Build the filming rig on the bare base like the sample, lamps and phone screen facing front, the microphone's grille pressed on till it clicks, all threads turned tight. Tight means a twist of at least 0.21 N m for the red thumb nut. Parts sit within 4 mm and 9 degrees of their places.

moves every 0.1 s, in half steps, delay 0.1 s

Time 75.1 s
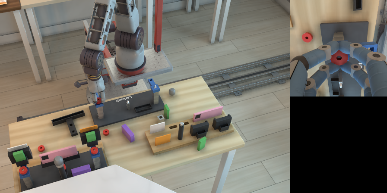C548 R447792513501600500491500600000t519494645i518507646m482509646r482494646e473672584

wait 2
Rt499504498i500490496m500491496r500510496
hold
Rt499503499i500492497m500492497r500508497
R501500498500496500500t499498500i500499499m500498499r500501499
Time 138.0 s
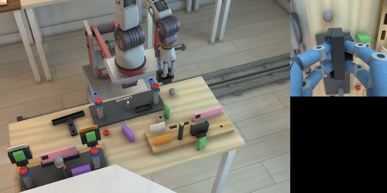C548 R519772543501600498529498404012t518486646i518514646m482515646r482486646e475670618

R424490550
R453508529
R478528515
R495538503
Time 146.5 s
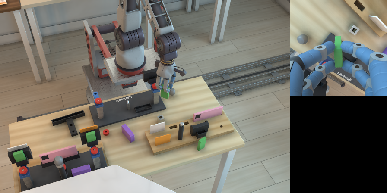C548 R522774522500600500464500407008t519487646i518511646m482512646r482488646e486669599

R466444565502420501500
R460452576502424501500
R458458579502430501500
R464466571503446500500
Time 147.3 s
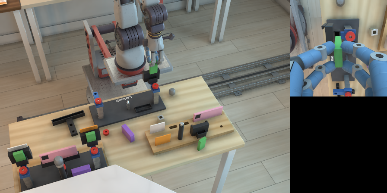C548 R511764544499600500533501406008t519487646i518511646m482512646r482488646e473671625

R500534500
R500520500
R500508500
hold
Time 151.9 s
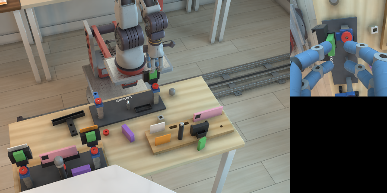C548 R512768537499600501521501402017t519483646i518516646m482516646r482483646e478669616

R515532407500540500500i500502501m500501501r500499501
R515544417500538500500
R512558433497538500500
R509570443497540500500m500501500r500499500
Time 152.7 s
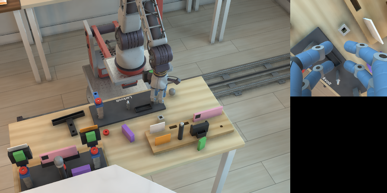C548 R516793511500600501466501406016t519484646i518516647m482516646r482484647e492673580

R501566496498518499500
R500542500497510500500
R500518500
hold
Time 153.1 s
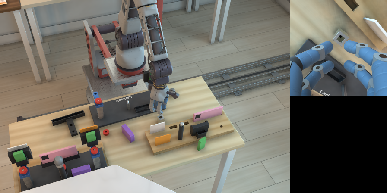C548 R516804510500600500455500411017t519484646i518516647m482516646r482484647e494675574

R500500500
hold
hold
R509518492501490498500
R515536484503482500500
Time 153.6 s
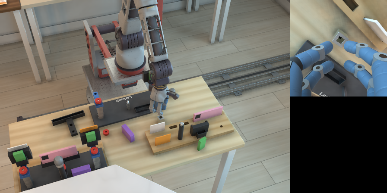C548 R517806509500600499457500410017t519484646i518516647m482516646r482484647e494676572

R515556484502482501500
R509558492500486500500
R504552498
R501534498
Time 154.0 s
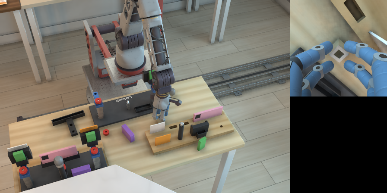C548 R519817507500600501466501406017t519484646i518516647m482516646r482484647e499680563

R500516500
hold
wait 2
Rt500503500i500496500m500497500r500504500
Rt500505500i500495500m500495500r500505500
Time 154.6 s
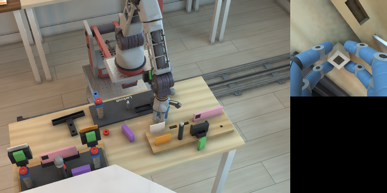C548 R519819507500600500466500406015t519485646i518516647m482516646r482484647e499681561

Ri500495500r500505500
Rt500505500i500495500m500495500r500505500
Rt500505500i500495500m500495500r500505500
Rt500505500i500495500m500495500r500505500
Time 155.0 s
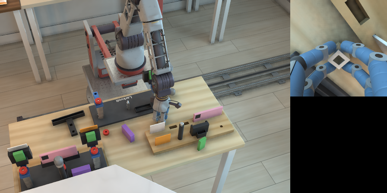C548 R519819507500600500466500406004t519490647i518511647m482511647r482489647e499681562

Rt500501499i500498499m500499499r500502499
Rt500505497i500491496m500492496r500509496
Rt500510495i500484492m500484492r500516492
Rt500513494i500480490m500480490r500520490
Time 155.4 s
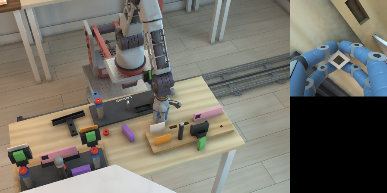C548 R519819507500600500466500406000t519492646i518508646m482509646r482492646e499681562

hold
Rm500482491
Ri500483491
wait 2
R497486500
R492472504
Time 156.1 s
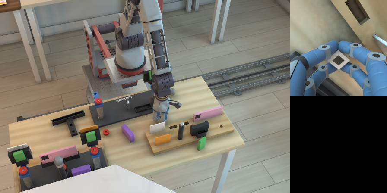C548 R519818507500600500466500406000t519494646i518507646m482508646r482492646e499681562

R473456512
R450448521500504500500
R425438533500506500500
R410434538500508500500
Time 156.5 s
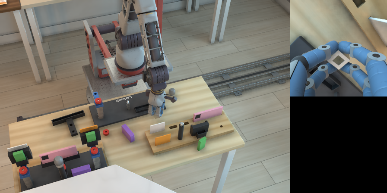C548 R512810510500600500464500407000t519494646i518507646m482508646r482492646e495677569

R402436542500508500500
R399440543500508500500
R406450540500508500500
R416464535500506500500
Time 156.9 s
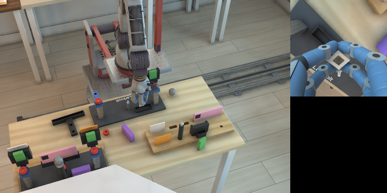C548 R491796520502600499459500409000t519494646i518507646m482508646r482492646e483670591

R436488528502504501500
R455506518
R477520510
R492524504
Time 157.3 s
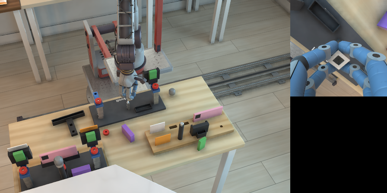C548 R481796524502600500457501410000t519494646i518507646m482508646r482492646e481670594

R500516500
hold
R500500500
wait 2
R500502500501502498500
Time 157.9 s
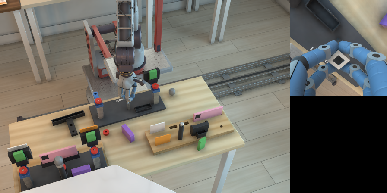C548 R481798524501600500457500410000t519494646i518507646m482508646r482492646e481670593

R497504500502504497500t498511494i501483491m501483491r501519490
R494506501
R497508500501502498500
R500512500
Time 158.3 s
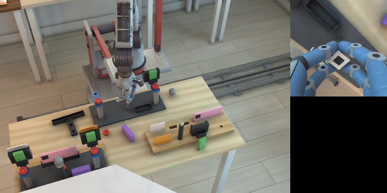C548 R480799524503600501455502410000t519493645i518507646m482508646r482492646e481670591

R500512500
R500512500
R500512500
R500512500
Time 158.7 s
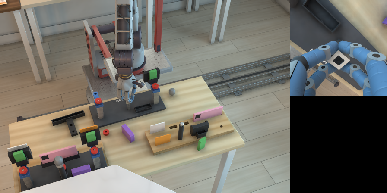C548 R480802524503600501455502411000t519493645i518507646m482508646r482492646e481670590

R500512500
R500512500
R500512500
R500510500i501483491m501483492r501519490
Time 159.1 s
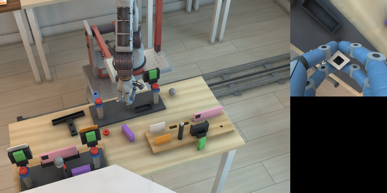C548 R480804524503600501455502411000t519493645i518507646m482508646r482493646e481671587

hold
R500500500498500499500
hold
hold
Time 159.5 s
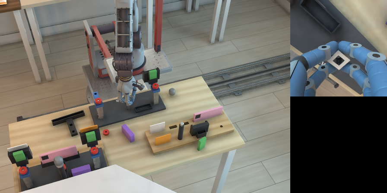C548 R480805524503600501455502411000t519493645i518507646m482508646r482493646e481671587

R501520498
R503538500
R503550500
R501544498
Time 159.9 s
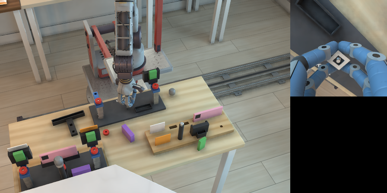C548 R480811525503600501455502411000t519493645i518507646m482508646r482493646e481672581

R501534498
R501520498
Rt499511495i501483492m501483492r501519491
R501504498i501483492m501483492r501519491
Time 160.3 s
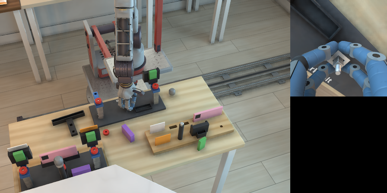C548 R480816524503600501455502411000t519493645i518507646m482508646r482493646e480674576

Ri501483491m501483491r501519490
Ri501483492m501483492r501519490
Ri501484492m501483492r501519490
Rt500506497i501491496m501491496r501510495
R501502498t500500499i500499500m500499500r500501500
Rt500499500i500501500m500501500r500499500
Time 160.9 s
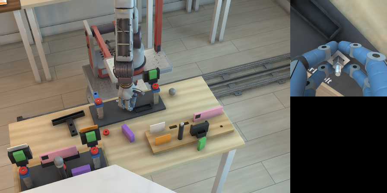C548 R480816524503600501455502411000t519493646i518507646m482508646r482492646e480674576

hold
Rt500499500i500501500m500501500
Rm500501500r500500499
R500502500t499495500i500505500m500505500r500496500
Rt499492500i500509500m500508500r500493500
Rr500493500
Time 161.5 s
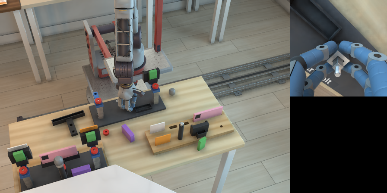C548 R480816524503600501455502411004t519490646i518510646m482511646r482488646e480674576

Rt500497500i500504500m500503500r500496500
R500496500t500498500i500503500m500502500r500498500
R500478500t500495500i500505500m500504500r500496500
R500454500500502500500t500492500i500508500m500508500r500492500
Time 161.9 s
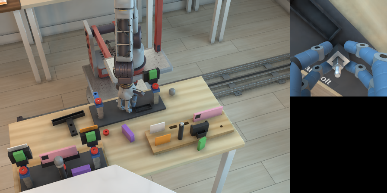C548 R480816524503600501455502411019t518483646i518517646m482518646r482482646e480673577

R497420500502508501500t500491500i500509500m500509500r500491500
R494398498502512501500
R485392496500516500500
R475402493500516500500
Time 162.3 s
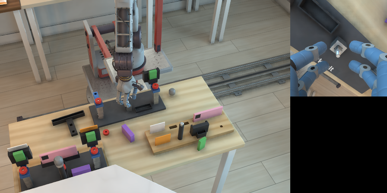C548 R479799524503600501450502413037t518473646i518526646m482527646r482473646e481670593

R463416491502518501500
R455430489502518501500
R444446486500518503500
R433460482500518503500
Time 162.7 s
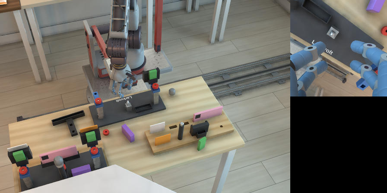C548 R472783522503600501440502420039t518473646i518527646m482527646r482473647e480669601

R421474478502518501500
R412488476502520501500
R403502474500524503500
R397514472500526503500
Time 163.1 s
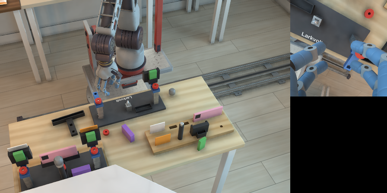C548 R455778518502600501430502429039t518473646i518527646m482527646r482473646e478670596

R385528467500528503500
R380538468500530503500
R384548469500528503500
R397554472498526503500
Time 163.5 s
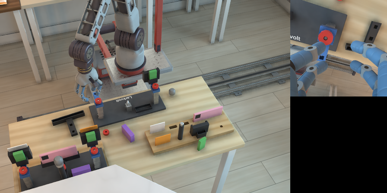C548 R432784512502600501417502445039t518473646i518527646m482527646r482473646e467673582

R413562474498520503500
R428566481499518502500
R448572484500514503500
R465574490500512503500
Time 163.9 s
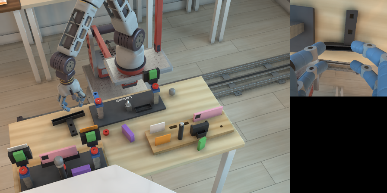C548 R417795508501600500410501456039t518473646i518527646m482527646r482473646e459677572

R479560494499508502500
R490544497
R498520499499502502500
R501508498
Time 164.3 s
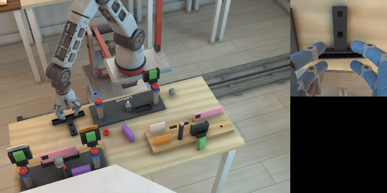C548 R411807506500600500408500461039t518473646i518527646m482527646r482473646e452682565

hold
hold
R503518487
R504538475
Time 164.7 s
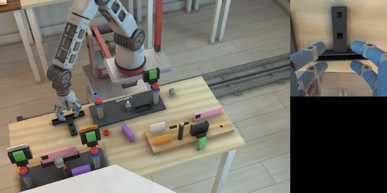C548 R411808506500600500408500462039t518473646i518527646m482527646r482473646e452682565

R504560475501498498500
R502562488
R501554496
R501536498
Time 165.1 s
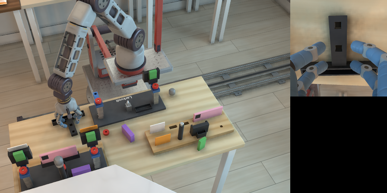C548 R412820503500600501408501461039t518473646i518527646m482527646r482473646e448688556

R501518498
R500506500
hold
hold
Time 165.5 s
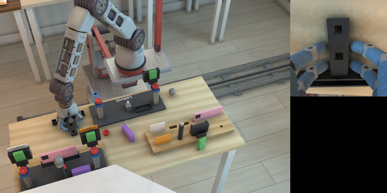C548 R412823502500600501408500461039t518473646i518527646m482527646r482473646e447689555

Rt500502500i500497500m500497500r500503500
Rt500504500i500496500m500496500r500505500
Ri500496500
Rt500504500i500496500m500496500r500505500
Rt500503500i500496500m500496500r500505500
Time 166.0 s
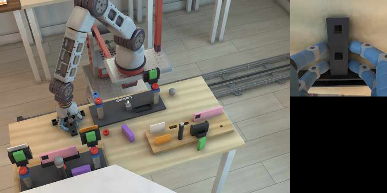C548 R412823502500600501408500461029t518477646i518523646m482523646r482478647e447689555

Rt500503500i500496500m500496500r500505500
Rt500504501i500501500m500501500r500499500
Rt500504499i500492498m500493498r500508497
Rt500510496i500483494m500483494r500518493
Rt500514494i500475490m500476491r500524490
hold
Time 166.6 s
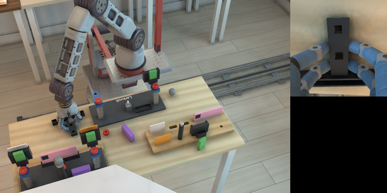C548 R412823502500600500408500461025t518480646i518521646m482521646r482480646e447689555

Ri500478491
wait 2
R500482500
R502458501
R504426501
R506408502500502500500
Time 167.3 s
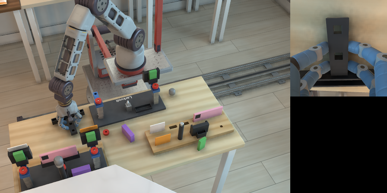C548 R412818502500600500408500461024t518480646i518520646m482520646r482480646e450686559

R513400506
R522406507
R532414511503502500500
R540426514
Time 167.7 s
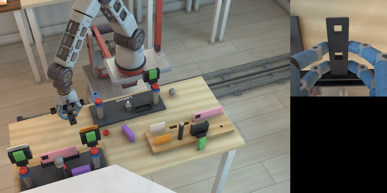C548 R416798503500600500408500462024t518480646i518520646m482520646r482480646e458679569

R549438519
R558448521500502500500
R568460524
R577470526500504500500
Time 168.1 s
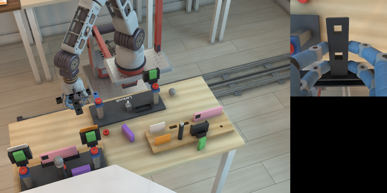C548 R426786507500600501407500463024t518480646i518520646m482520646r482480646e466674579

R589484533
R599494536501502498500
R610504539501502498500
R615512538501504498500
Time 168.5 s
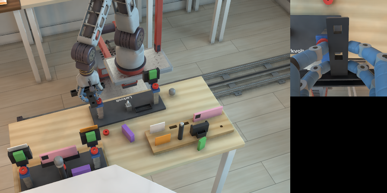C548 R445783513500600501406500465024t518480646i518520646m482520646r482480646e475671589

R618520541
R614528540501502498500
R602538536
R586546530500502497500
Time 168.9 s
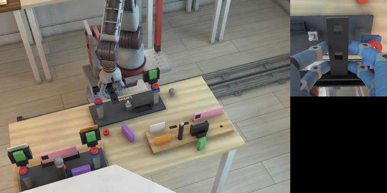C548 R468788521500600502406500467024t518480646i518520646m482520646r482480646e480669596

R562552522
R540554514
R521548506
R507536503
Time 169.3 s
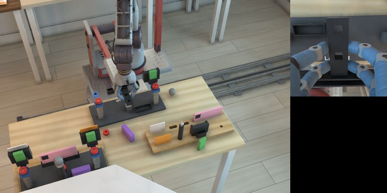C548 R480798525500600501406501467024t518480646i518520646m482520646r482480646e481670592

R500520500
hold
hold
R500498500
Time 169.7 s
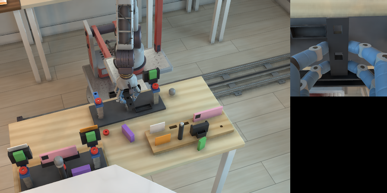C548 R480802525501600501405501467024t518480646i518520646m482520646r482480646e481670590

hold
R500500500502502501500
R500504500
R500508500
R499510502
R500510500t500514494r500522491
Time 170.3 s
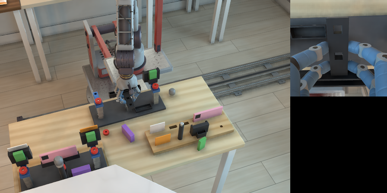C548 R480803525500600502405501468024t518480646i518520646m482520646r482480646e481671589

R500510500
R500510500
R500510500
R500510500
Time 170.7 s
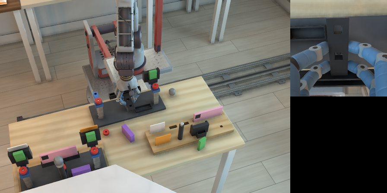C548 R480805525500600502405501468024t518480646i518520646m482520646r482480646e481671587

R502510501
R502512501
R500512500
R500510500500498500500
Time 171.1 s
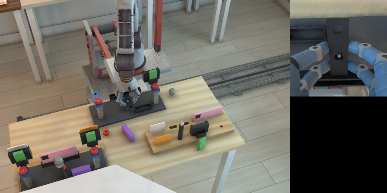C548 R480807526500600502405501468024t518480646i518520646m482521646r482480646e481671585

R500498500500500500500
hold
hold
hold
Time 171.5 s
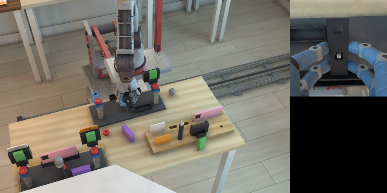C548 R480807526500600502405501468024t518480646i518520646m482520646r482480646e481671585

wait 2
R500496500
R500492500
R500492500
hold
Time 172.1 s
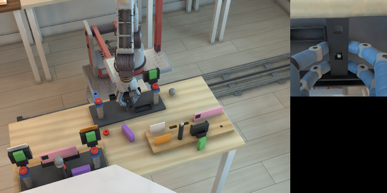C548 R480806526500600502405501468024t518480646i518520646m482520646r482480646e481671586

hold
R500500500502498501500
hold
hold
hold
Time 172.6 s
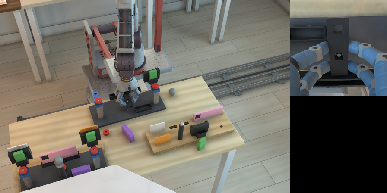C548 R480806526500600503405501467024t518480646i518520646m482520646r482480646e481671586

R499502502
R499502502500500503500
R499504502
R502506501
R502510501
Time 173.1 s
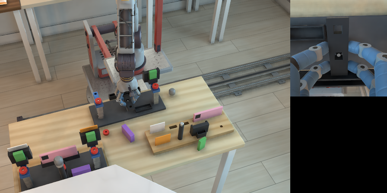C548 R480807526498600503405499467024t518480646i518520646m482520646r482480646e481671585

R500510500
R500510500
R500510500
R500510500500498500500
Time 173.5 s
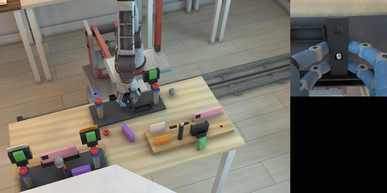C548 R480808526498600503405499467024t518480646i518520646m482520646r482480646e481672583

R500510500m500478491r500521492
R500506500500498500500
hold
R500500500
